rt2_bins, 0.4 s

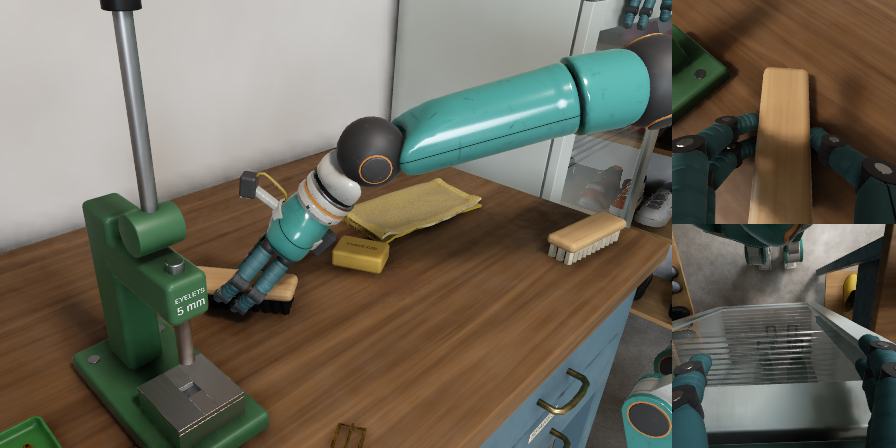R 302 39 1163, 0 0 -100, 0 100 0, 126, tips 0 -75 146, 12 74 147, -12 74 147. L 421 874 908, 51 39 -77, 62 -78 2, 40, tips 0 29 146, 12 -29 147, -12 -27 147. Camera -63 1201 1293, 62 -63 -46, -70 -71 3

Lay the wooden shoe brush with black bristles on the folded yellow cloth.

0 128 128 128 128 128 128 0 128 128 128 128 128 128 128 128 128 128 128 133 128 128 128 206 128 126 128 128 129 127 128 131 128
